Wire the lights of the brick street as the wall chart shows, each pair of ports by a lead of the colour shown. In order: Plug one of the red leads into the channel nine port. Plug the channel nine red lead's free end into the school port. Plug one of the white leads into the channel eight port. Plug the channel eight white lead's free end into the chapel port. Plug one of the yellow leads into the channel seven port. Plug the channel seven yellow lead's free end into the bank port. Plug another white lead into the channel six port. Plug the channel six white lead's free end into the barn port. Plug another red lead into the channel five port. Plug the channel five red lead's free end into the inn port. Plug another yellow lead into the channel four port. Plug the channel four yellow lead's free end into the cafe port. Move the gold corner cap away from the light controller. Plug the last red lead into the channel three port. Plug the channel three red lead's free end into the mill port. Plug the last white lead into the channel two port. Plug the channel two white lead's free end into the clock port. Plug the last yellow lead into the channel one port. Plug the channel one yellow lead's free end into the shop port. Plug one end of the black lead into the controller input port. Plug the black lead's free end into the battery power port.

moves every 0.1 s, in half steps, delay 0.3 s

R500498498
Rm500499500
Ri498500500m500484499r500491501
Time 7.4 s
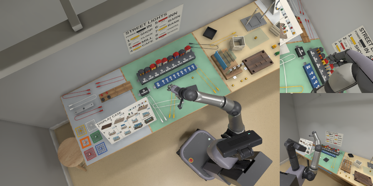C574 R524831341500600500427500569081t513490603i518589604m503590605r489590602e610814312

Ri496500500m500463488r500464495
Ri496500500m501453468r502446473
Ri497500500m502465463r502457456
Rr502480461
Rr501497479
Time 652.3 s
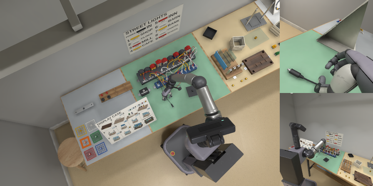C574 R518912351524586454413498451011t514523590i514556592m505537562r492534555e563820355

hold
hold
hold
R502502492
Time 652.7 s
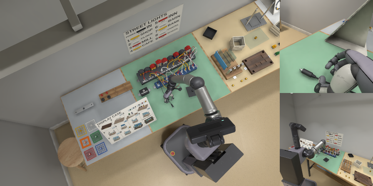C574 R522916348531581450415500448011t514523590i514556592m505537562r492534555e562824356

R505506486
R511514476
R515522469e498502500
R516526467502498500500
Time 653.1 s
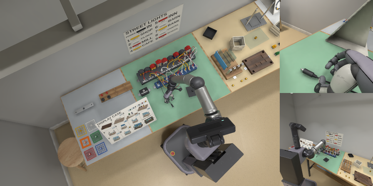C574 R522916347531581450415500448011t514523590i514556592m505537562r492534555e562824356

R515528469
R511528474
R509526482
R505520488
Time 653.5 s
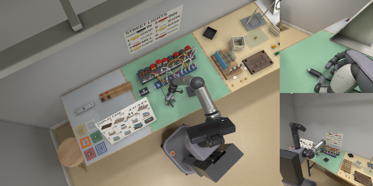C574 R525920343531581450415500447011t514523590i514556592m505537562r492534555e562824356

R502512492
hold
hold
Rt500504500i500496500
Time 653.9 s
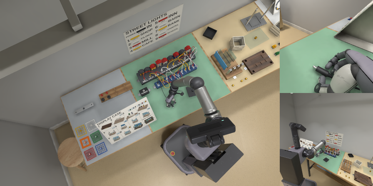C574 R526924340531581450415500447011t514523590i514556592m505537562r492534555e562826356

Rt500505500i500495500
R502506496
Ri501495500
Ri501495500
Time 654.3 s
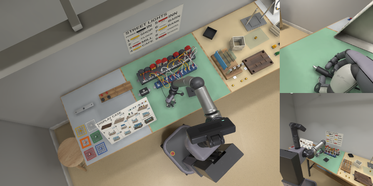C574 R526924340531581451415500447010t514523590i514555592m505537562r492534555e562826356

Rt500502500i501495500
Rt500501499i500497498
Rt501510495i502490493m500500498r500500499
Rt502519489i504482487m500500497r500500497
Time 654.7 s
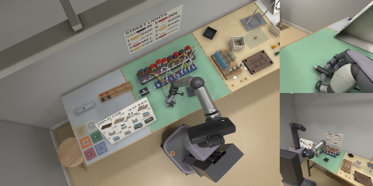C574 R526924340530582451415499447003t515527590i516549592m505537562r492534555e562826356

Rt503521488i504481487
R502504496t503520488m500500497
R504496496r500500498
R504486496m500500497r500500498
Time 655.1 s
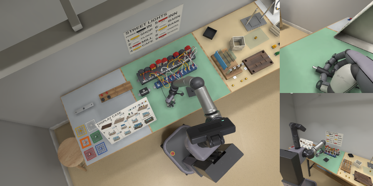C574 R526924340530582451415499447001t514528589i517546590m505537560r491534553e562826356

R502466498r500500498
R500450498t503516491i504485490m500500497r500500498
R498448498t502512494i503488493r500501498
R500458496t502509496i502491495m500500498r500501498
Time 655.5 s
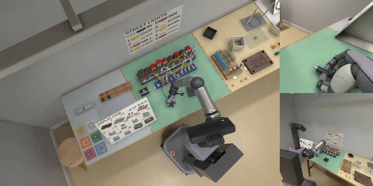C574 R527923340531581451415500447000t514529590i516546591m505537557r492534551e562826356

R500474498m500500498r500501498
Rr500501498
hold
hold
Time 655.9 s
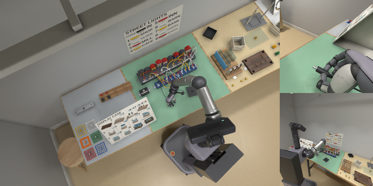C574 R526915340531581451415500447001t514528590i516546591m505537554r491535549e564819355

hold
R492496502506502504500
R484492507512504509500
R467484514525508519500
R455478524537512526500
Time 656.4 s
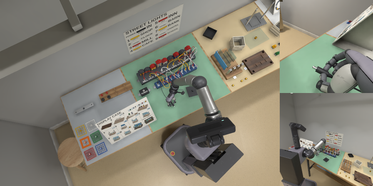C574 R526915340531581451415500447001t514528590i516546591m505537553r491536547e564818355

R440474531548516534500
R432474535554520537500
R428476539558522539500
R426478539560522537500t502511495i502490494m500501500r500501500
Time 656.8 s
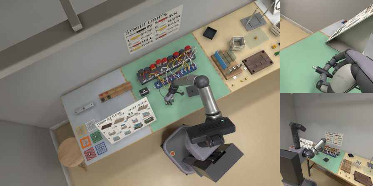C574 R521913343520590462413498451001t514528590i516546591m505537553r491536547e567815355

R426480539562524535500t502513493i502488492
R426482539563524533500t502515492i503486491
R428484539563526533500t503517490i504485489
R428486541565526531500t503519489i504483488
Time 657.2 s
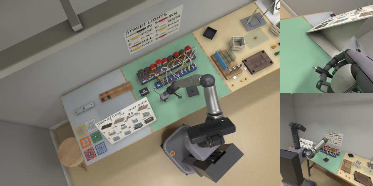C574 R510910350498599488409494459001t514528590i515546591m505537553r491536547e575811355

R428486543565528529500t503520487i504482486e519598529
R426488545565530527500e493596522
R424490543565530527500
R422492542563530525500
